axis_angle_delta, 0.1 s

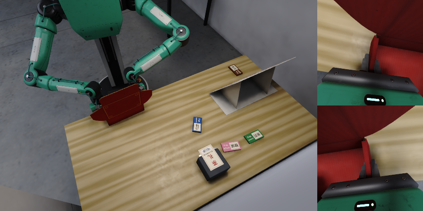R 633 -91 805, 34 6 -94, 23 -97 3, 9. L 590 135 805, 38 9 -92, 21 -98 0, 9. Base. Camera 1278 98 1777, -54 12 -83, 27 96 -3

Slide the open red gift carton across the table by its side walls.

right position: 0.1 0.3 0.0; rotation: -0.65 -0.70 0.31 2.4; gripper: 0.4
left position: 0.3 -0.1 0.3; rotation: 0.17 0.97 0.17 1.5; gripper: 0.1
base: 0.0 0.0 0.0
